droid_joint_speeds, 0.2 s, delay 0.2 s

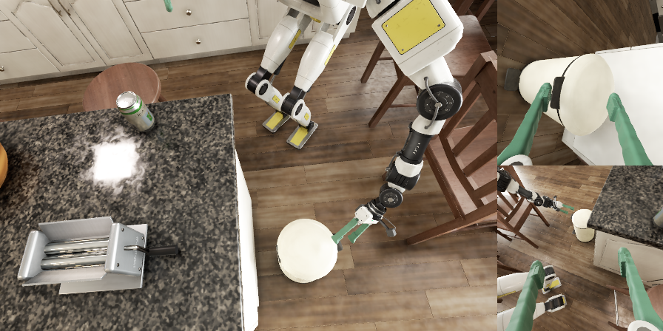R joints 170 53 -92 144 -45 20 -51, 407 -86 1087, 19 66 -73, 96 -27 1, 124. L joints 50 59 -73 55 17 15 -34, 521 645 435, 71 -12 -69, 58 -46 67, 95. Torso joints 278. Camera 845 587 1566, -26 -36 -90, -65 75 -11

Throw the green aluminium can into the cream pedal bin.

[0.00, 0.01, 0.00, 0.01, 0.00, 0.00, 0.00, 0.00, 0.14, -0.55, 0.03, -0.85, -0.03, 0.32, -0.10, 0.23, 0.000]
